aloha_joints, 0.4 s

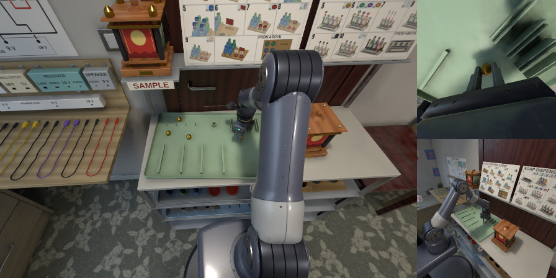R joints 4 47 83 0 50 -61, 546 -31 35, 1 0 -100, 84 -54 1, 24. Torso joints 492. Base. Camera 17 149 691, 62 -4 -78, -6 -100 0
[0.064, 0.820, 1.448, 0.001, 0.866, -1.067, 0.22, 0.492, 0.000, 0.000, 0.000]

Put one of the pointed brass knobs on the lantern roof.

[0.197, 0.676, 1.487, 0.003, 0.976, -1.403, 0.00, 0.492, 0.000, 0.000, 0.000]
